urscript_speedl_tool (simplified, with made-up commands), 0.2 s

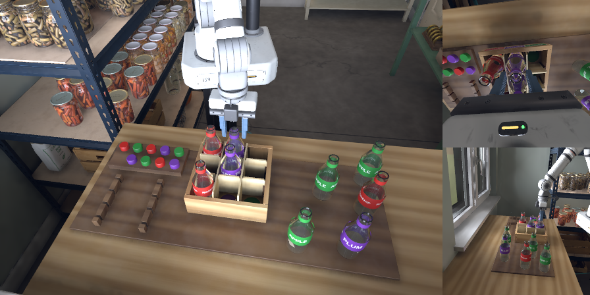R 6 538 561, 0 100 0, 98 0 -18, 42. Camera 702, -4 73 69, 100 5 0

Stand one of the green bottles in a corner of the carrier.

speedl(in_tool([0.000, 0.000, 0.000, 0.00, 0.00, 0.00]), a=5)
rq_move(138)
